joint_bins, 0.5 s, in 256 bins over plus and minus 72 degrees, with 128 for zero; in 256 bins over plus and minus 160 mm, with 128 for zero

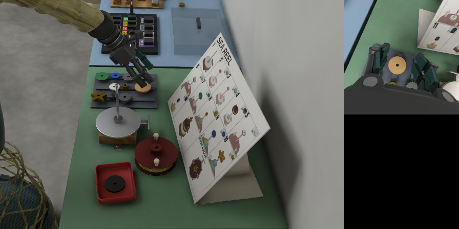R joints 148 -8 57 109 -82 -41 96, 613 294 76, 58 17 -79, 30 -95 1, 67. Torso joints 416. Camera 926 -758 881, -15 73 -67, 97 25 6

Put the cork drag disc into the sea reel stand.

128 127 127 129 126 129 130 152 128
